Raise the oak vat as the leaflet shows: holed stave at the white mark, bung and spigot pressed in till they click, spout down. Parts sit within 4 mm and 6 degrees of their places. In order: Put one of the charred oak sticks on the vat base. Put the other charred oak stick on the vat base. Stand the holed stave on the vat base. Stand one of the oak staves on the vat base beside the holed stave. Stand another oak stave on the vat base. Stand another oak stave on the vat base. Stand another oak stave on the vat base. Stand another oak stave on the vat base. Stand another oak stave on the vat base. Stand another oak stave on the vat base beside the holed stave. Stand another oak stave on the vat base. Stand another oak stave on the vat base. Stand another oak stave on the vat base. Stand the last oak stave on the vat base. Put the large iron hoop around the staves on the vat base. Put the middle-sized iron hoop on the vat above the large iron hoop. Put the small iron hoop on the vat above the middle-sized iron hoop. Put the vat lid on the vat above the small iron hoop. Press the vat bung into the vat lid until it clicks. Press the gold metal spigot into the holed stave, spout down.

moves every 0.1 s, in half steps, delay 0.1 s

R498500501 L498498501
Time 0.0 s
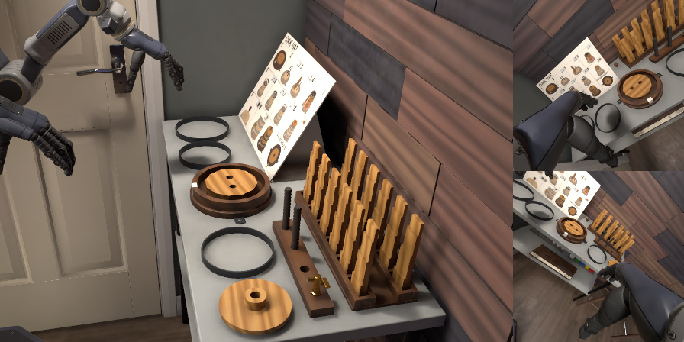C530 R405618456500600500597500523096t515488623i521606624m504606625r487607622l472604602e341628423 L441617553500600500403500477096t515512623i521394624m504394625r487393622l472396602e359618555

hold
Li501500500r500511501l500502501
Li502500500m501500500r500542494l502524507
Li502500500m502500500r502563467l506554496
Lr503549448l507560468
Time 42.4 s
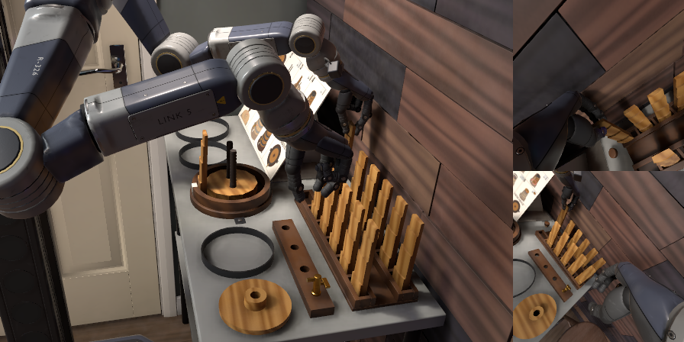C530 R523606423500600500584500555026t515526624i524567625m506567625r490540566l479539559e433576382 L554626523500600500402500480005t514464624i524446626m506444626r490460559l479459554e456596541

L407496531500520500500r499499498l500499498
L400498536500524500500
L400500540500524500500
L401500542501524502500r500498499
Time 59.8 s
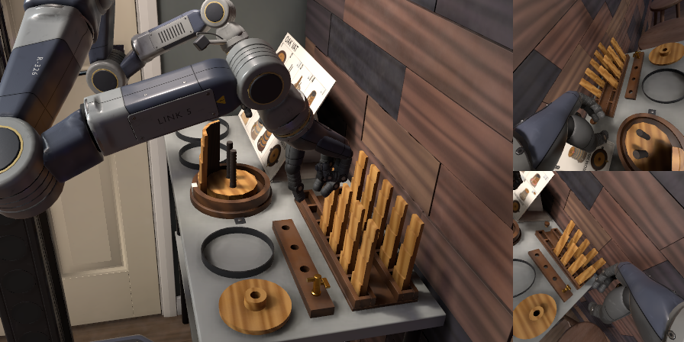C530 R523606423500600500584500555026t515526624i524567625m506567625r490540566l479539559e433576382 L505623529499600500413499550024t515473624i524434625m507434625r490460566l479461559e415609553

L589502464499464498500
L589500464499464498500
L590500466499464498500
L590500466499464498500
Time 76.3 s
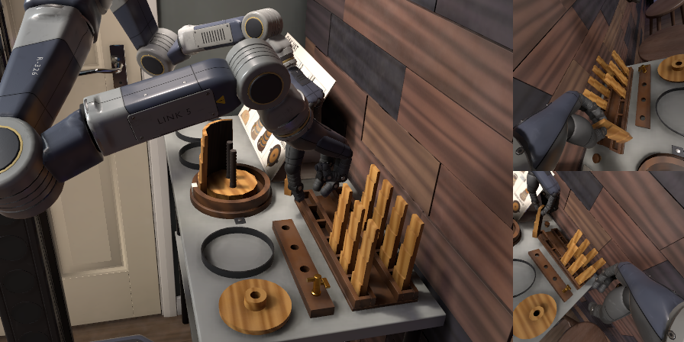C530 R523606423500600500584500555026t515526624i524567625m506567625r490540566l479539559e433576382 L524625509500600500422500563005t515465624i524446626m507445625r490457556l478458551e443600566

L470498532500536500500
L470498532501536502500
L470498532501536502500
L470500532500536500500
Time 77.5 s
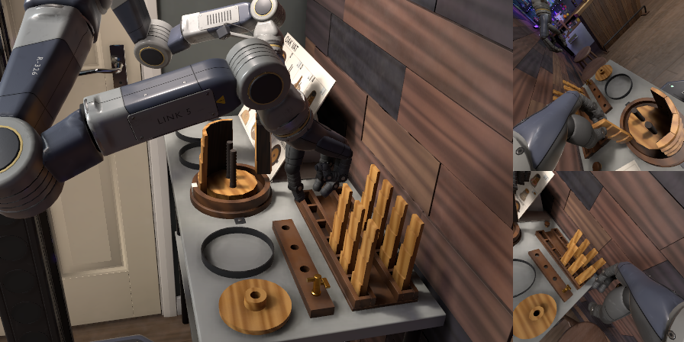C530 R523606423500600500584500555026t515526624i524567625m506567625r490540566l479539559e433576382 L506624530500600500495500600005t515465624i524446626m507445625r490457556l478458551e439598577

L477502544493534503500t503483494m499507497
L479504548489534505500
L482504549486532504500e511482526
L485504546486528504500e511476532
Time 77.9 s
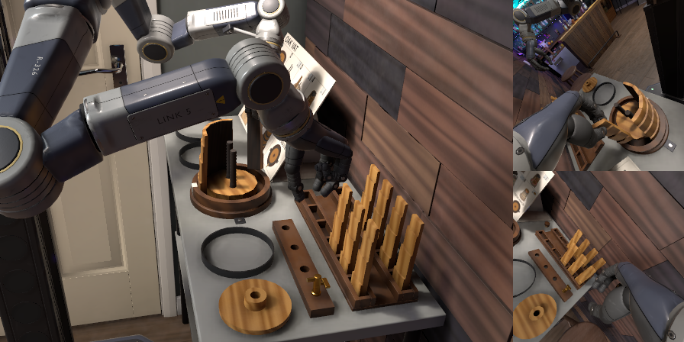C530 R523606423500600500584500555026t515526624i524567625m506567625r490540566l479539559e433576382 L501625539498600494522507597005t515465624i524446626m507445625r490457556l478458551e440596580

L486504539489526505500e511474532
L488502529493518503500e511476526
L493500518496512502500e508482518
L493500509498508501500e505486513
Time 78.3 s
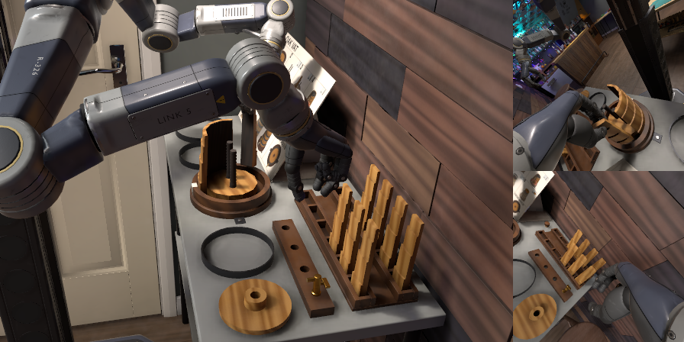C530 R523606424500600500584500555026t515526624i524567625m506567625r490540566l479539559e433576382 L498626547493599486540516590005t515465624i524446626m507445625r490457556l478458551e442591587

L495500504e505490511
hold
hold
hold
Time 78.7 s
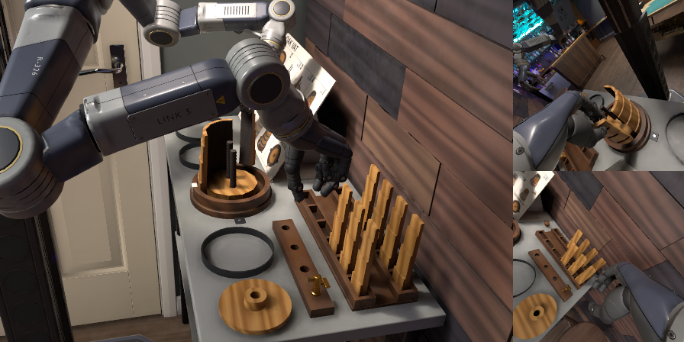C530 R523606423500600500584500555026t515526624i524567625m506567625r490540566l479539559e433576382 L497626548492599485543517589005t515465624i524446626m507445625r490457556l478458551e442589589

L491504499497486503500e485502506
L486508497494474507500e470506511
L486508497496478506500e472508505
L489506500498488501500
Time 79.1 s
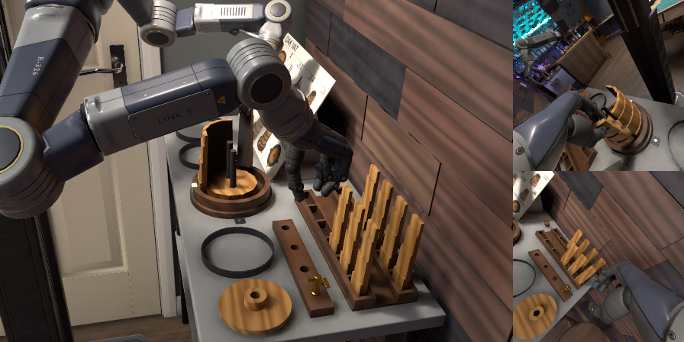C530 R523606423500600500584500555026t515526624i524567625m506567625r490540566l479539559e433576382 L496627548491598483533519592005t515465624i524446626m507445625r490457556l478458551e439590590

L493506505500494500500
L496506506500496500500
L499504507500496500500
L497504508
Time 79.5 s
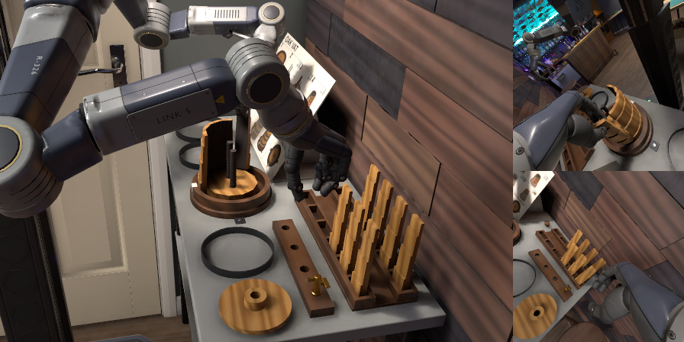C530 R523606423500600500584500555026t515526624i524567625m506567625r490540566l479539559e433576382 L495629548492598481527520594005t515465624i524446626m507445625r490457556l478458551e435591590

L498504510500498500500
L498504505502498499500
L493504490509498496500
L489506474517498493500
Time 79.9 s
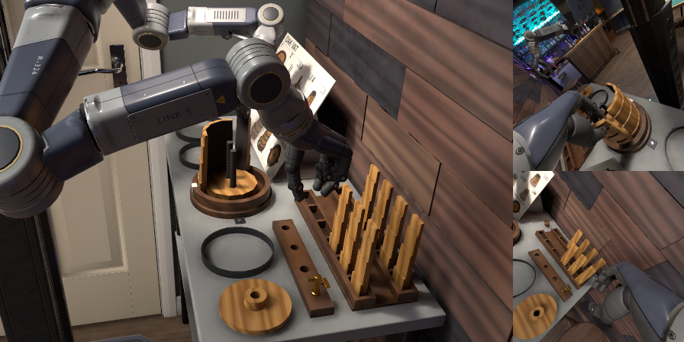C530 R523606423500600500584500555026t515526624i524567625m506567625r490540566l479539559e433576382 L495630550492598482525520595005t515465624i524446626m507445625r490457556l478458551e435591590

L491504480
L495500493504500498500
hold
hold
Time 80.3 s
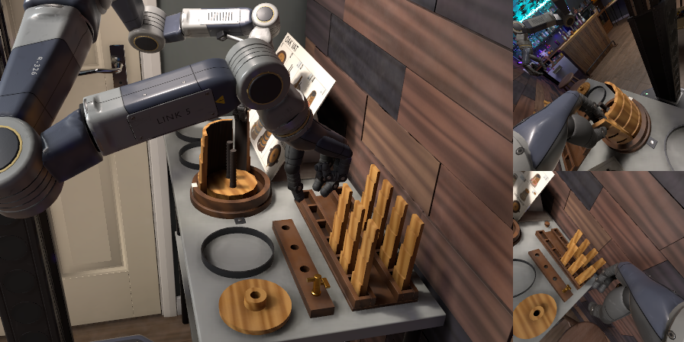C530 R523606423500600500584500555026t515526624i524567625m506567625r490540566l479539559e433576382 L494631546495599489525512596005t515465624i524446626m507445625r490457556l478458551e433593589

hold
hold
L496502495502500499500
L494508492506500500500
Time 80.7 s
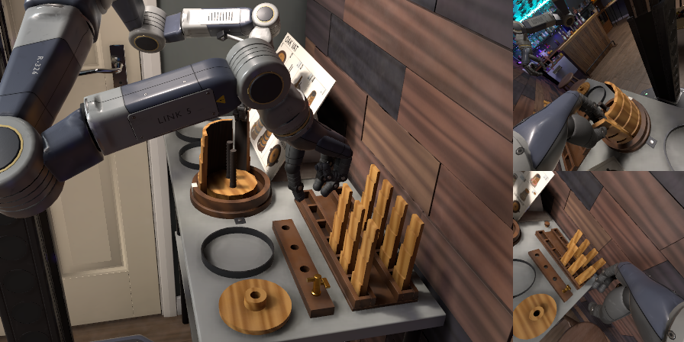C530 R523606424500600500584500555026t515526624i524567625m506567625r490540566l479539559e433576382 L494631547495599489525512596005t515465624i524446626m507445625r490457556l478458551e433593589

L493514488508498499500
L492516486509498496500
L491514489507498497500
L494508492506498498500t503487496i498507497m499506497
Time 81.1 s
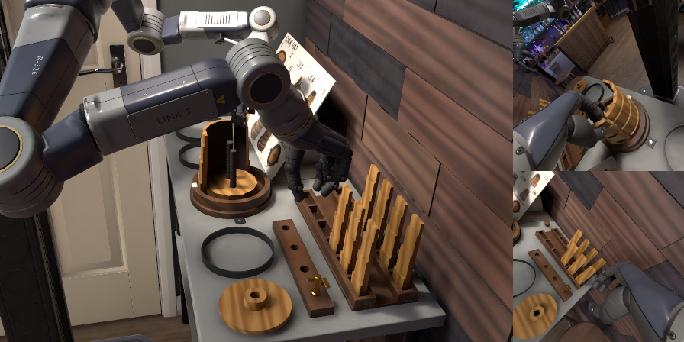C530 R523606423500600500584500555026t515526624i524567625m506567625r490540566l479539559e433576382 L493634544496600495524506597005t515465624i524446626m507445625r490457556l478458551e432594588

L496504495t501496499i499502499m500502499
Lt500501500i500499500m500499500
Lt500502500i500498500m500498500
Lt500503500i500497500m500497500
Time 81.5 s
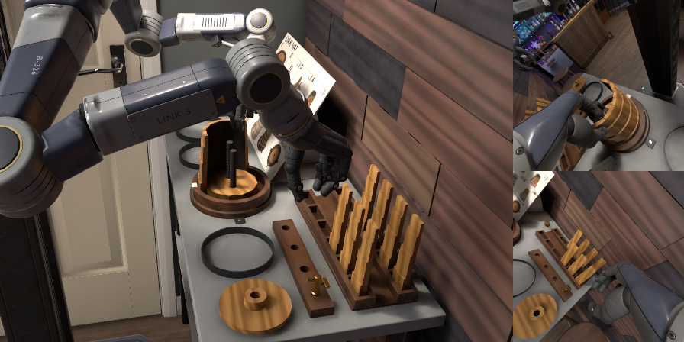C530 R523606423500600500584500555026t515526624i524567625m506567625r490540566l479539559e433576382 L493635543497600498523503597007t515466624i524445626m507444625r490457556l478458551e431595587

Lt500503500i500497500m500496500
Li500496500m500496500r500501501l500500501
Lt500499500i500496500r500502504l500502504
L498498501t500501500i500494500m500496500l500501503
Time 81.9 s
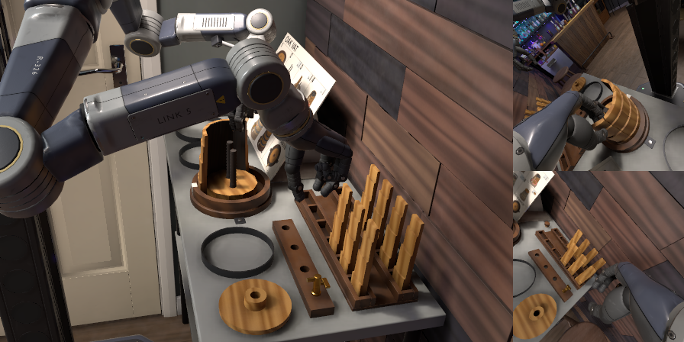C530 R523606423500600500584500555026t515526624i524567625m506567625r490540566l479539559e433576382 L493635543497600498523503597014t515469624i524441626m507439625r490457556l478458551e431595587

L498488501t500503500i500494500m500495500r500501506l501502505
L498474501t500504500r500501505l500500503
L500456500502498499500i499498500r500501504l500500503
L503444497502494499500r500500502l500500502
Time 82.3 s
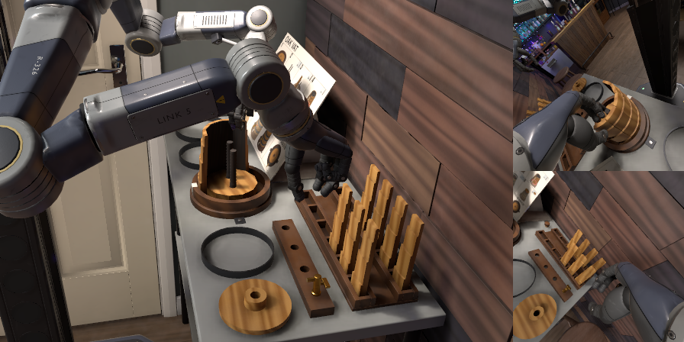C530 R523606423500600500584500555026t515526624i524567625m506567625r490540566l479539559e433576382 L493633543497600497523503597022t515472624i524434626m507434625r490460563l478460557e432594588

L516454487500484500500r500500502e517488510
L529472477498474501500r500500502
L537486474500468500500l501500501
L540496472500466500500
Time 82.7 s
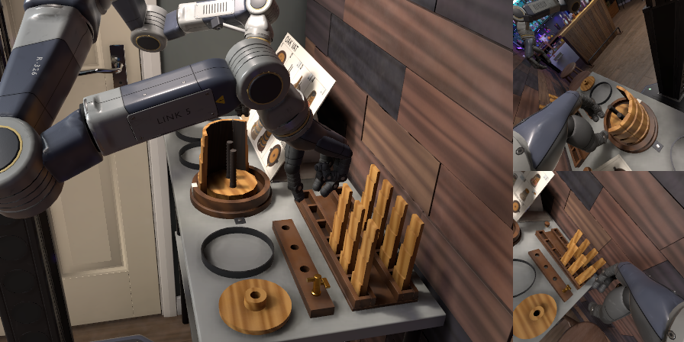C530 R523606423500600500584500555026t515526624i524567625m506567625r490540566l479539559e433576382 L497623540497600498512503599024t515473624i523434626m507434625r490460565l478460559e435592589

L540500472500466500500
L540500470500464500500
L540500470501464497500
L540500470501466497500
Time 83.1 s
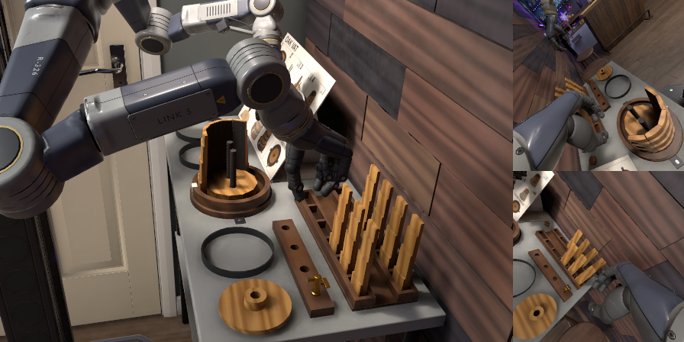C530 R523606423500600500584500555026t515526624i524567625m506567625r490540566l479539559e433576382 L506623533497600498485502599024t515473624i523434626m507434625r490460566l479460559e438593586

L540500470500466500500
L540500470500464500500
L540500472501464497500
L540500470501464497500
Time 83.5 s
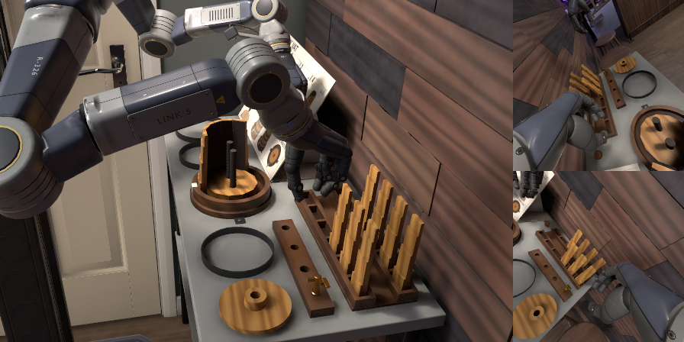C530 R523606423500600500584500555026t515526624i524567625m506567625r490540566l479539559e433576382 L516623527498600498459501591024t515473624i523434626m507434625r490460566l479460559e442594582

L540500470499464498500e523494488
L540500470499466498500
L540500470500466500500
L540498472502464499500
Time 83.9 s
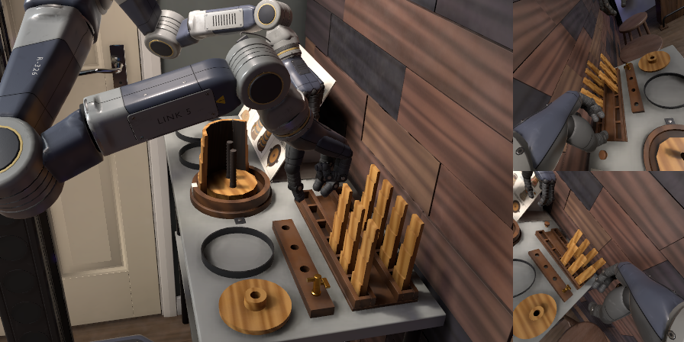C530 R523606423500600500584500555026t515526624i524567625m506567625r490540566l479539559e433576382 L525623520499600498436501577024t515473624i523434626m507434625r490460566l479460559e446593579

L540498472502464499500
L540500470500464500500
L540500470499464498500
L538498473501464497500
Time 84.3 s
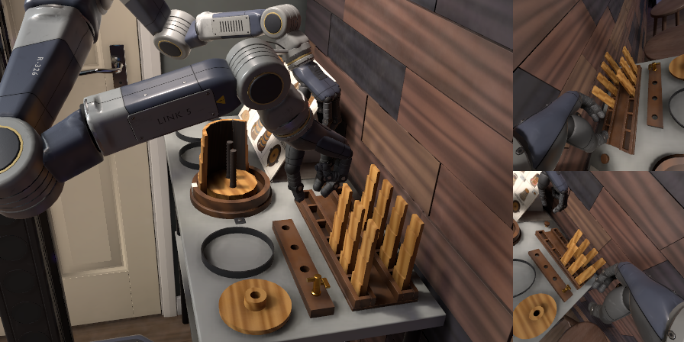C530 R523606423500600500584500555026t515526624i524567625m506567625r490540566l479539559e433576382 L535624513498600498417500556024t515473624i523434626m507434625r490460566l479460559e454591574

L538498473502466499500
L540500470500466500500
L540500470499464498500
L540500472501464497500
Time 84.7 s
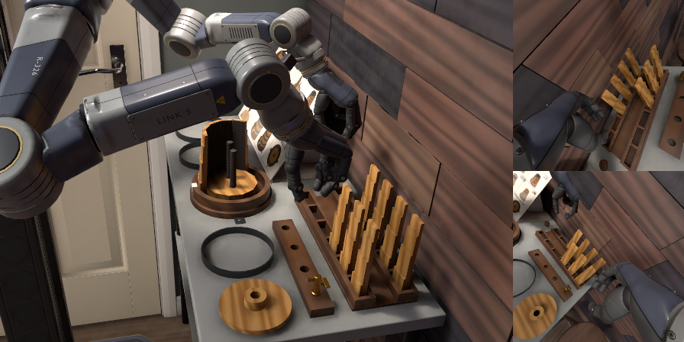C530 R523606423500600500584500555026t515526624i524567625m506567625r490540566l479539559e433576382 L545624506499600499405499533024t515473624i523434626m507434625r490460566l479460559e461588566

L540500470502464499500
L540498470500464500500
L540498470500466500500
L540500472502466499500
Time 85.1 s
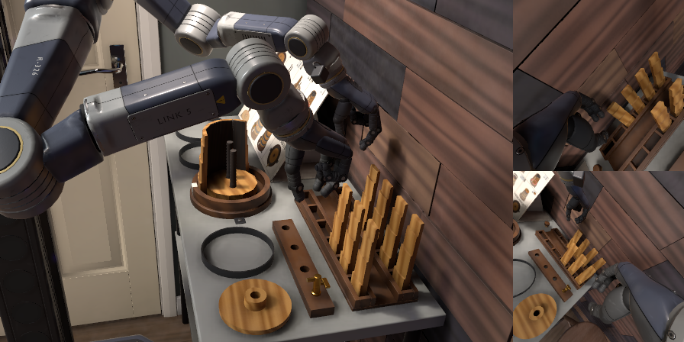C530 R523606423500600500584500555026t515526624i524567625m506567625r490540566l479539559e433576382 L554624500499600499400499505024t515473624i523434626m507434625r490460566l479460559e470583554

L537508474501466497500
L531518476499472498500
L518522486499482498500
L505520496
